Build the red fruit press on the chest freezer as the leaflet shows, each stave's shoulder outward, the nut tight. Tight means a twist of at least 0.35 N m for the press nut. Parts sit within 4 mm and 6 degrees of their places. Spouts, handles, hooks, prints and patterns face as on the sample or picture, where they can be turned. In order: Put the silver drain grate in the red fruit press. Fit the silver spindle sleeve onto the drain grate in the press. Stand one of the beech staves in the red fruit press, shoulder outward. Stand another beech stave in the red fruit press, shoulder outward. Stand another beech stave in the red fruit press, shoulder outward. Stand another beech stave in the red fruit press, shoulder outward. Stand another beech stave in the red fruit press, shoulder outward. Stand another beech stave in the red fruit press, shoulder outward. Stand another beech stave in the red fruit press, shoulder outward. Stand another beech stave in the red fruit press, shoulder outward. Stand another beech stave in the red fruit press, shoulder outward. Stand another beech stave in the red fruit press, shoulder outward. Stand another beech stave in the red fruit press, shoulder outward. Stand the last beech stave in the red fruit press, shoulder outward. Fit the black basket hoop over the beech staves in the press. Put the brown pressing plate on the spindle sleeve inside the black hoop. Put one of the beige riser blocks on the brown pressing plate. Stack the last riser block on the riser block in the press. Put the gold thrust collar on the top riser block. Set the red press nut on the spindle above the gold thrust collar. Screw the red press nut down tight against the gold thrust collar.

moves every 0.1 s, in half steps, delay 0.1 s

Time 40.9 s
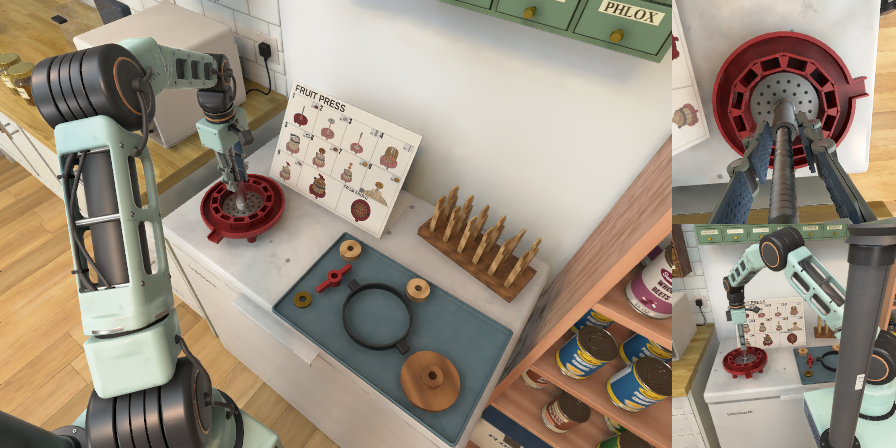C550 R437669426500600499455499411037e433561347

R500494498
R502484498
R518478491500502500500
R543476480500506500500
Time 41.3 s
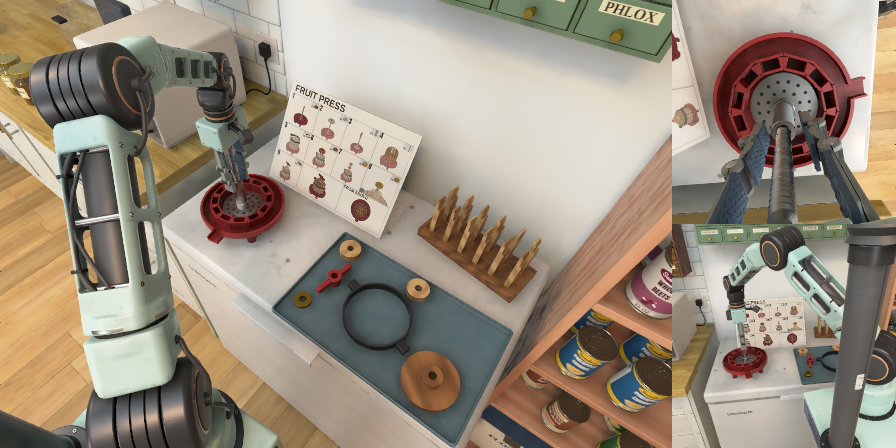C550 R437668425500600499455499411039e433561346

R568480465500516500500
R589486455500532500500
R604492450500544500500
R610494451502552502500
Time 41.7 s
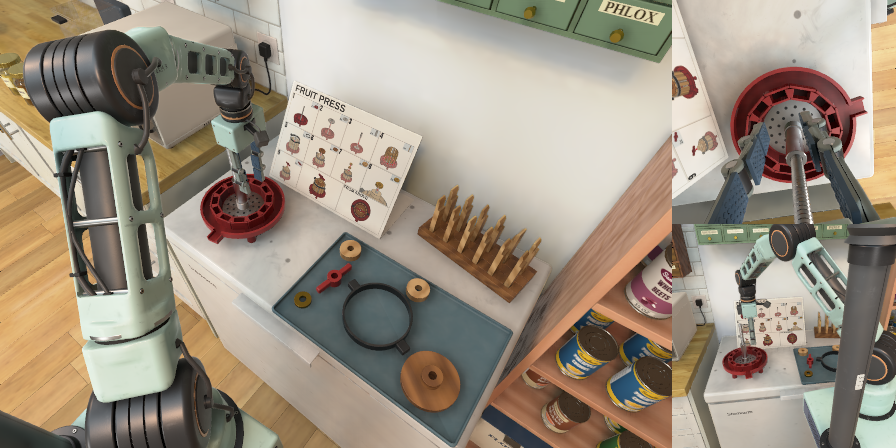C550 R450664418500600500444500417039e438554341

R617496459502556502500e530486486
R620496472500558500500
R620496484500558500500
R622496492502556500500
